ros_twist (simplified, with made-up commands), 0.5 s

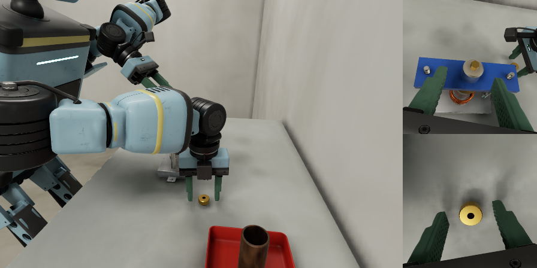R 591 -176 876, 1 0 -100, 99 14 1, 55. L 456 11 1081, 74 -12 -66, -15 -99 1, 55. Base. Camera 636 -626 1251, -11 90 -42, 99 12 1

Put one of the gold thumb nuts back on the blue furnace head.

right_twist: {linear: {x: 0.000, y: -0.001, z: -0.016}, angular: {x: 0.00, y: 0.00, z: 0.00}}
right_gripper: {position: 0.000}
left_twist: {linear: {x: -0.072, y: 0.164, z: -0.103}, angular: {x: -0.44, y: 0.78, z: 0.77}}
left_gripper: {position: 0.055}
cmd_vel: {linear: {x: 0.000, y: 0.000}, angular: {z: 0.000}}
